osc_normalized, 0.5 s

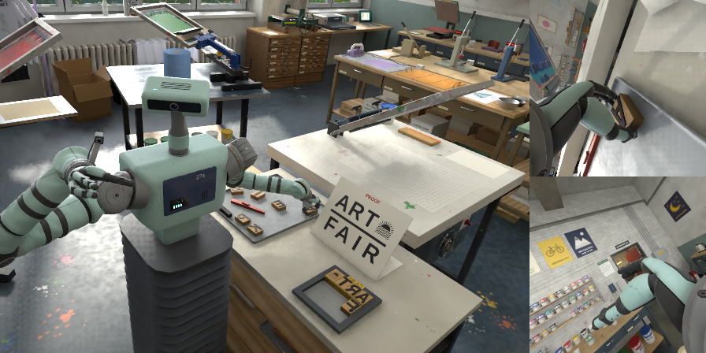R 394 -346 678, 88 48 3, 44 -82 35, 81, tips 13 -10 103, 18 89 104, 3 90 105. L -8 682 22, -30 15 -94, -20 -98 -9, 55, tips 13 -7 105, 18 -74 106, 3 -75 105. Base. Camera 1043 -560 1083, -65 58 -49, 63 77 9

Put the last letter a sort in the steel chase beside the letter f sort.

[0.000, 0.000, 0.000, 0.000, 0.000, 0.000, -1.00, 0.000, 0.000, 0.000, 0.000, 0.000, 0.000, 0.000, 0.000, 0.000, -0.002, 0.000, 0.054, 0.000, 0.000, 0.000, 0.01, -0.005, 0.009, 0.004, 0.001, -0.006, 0.004, 0.000, -0.006, 0.000, 0.000, 0.000, 0.000]
